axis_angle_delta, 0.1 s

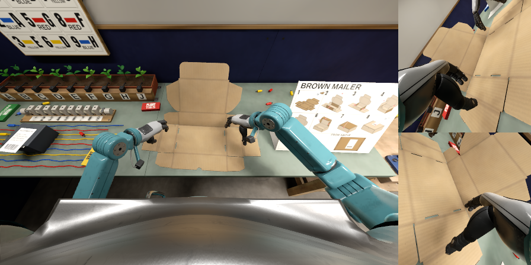R 419 -167 51, -6 -3 -100, 84 54 -7, 96, tips 15 -13 123, 21 106 124, 4 106 125. L 403 174 67, 34 0 -94, -72 64 -26, 52, tips 15 -13 125, 21 -80 126, 4 -81 126. Base. Head 0 57. Camera 95 0 566, 54 0 -84, 0 -100 0

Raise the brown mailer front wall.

right position: -0.6 -2.8 0.3; rotation: -0.08 0.11 -0.99 13.2; thumb: 0.0 0.0 0.0; index: 0.0 0.0 0.0; middle: 0.0 0.0 0.1
left position: 2.6 1.6 -0.5; rotation: -0.06 0.59 0.81 14.8; gripper: 5.2; thumb: -0.1 0.1 0.0; index: 0.0 0.0 0.0; middle: -0.1 -0.1 0.0
base: 0.0 0.0 0.0
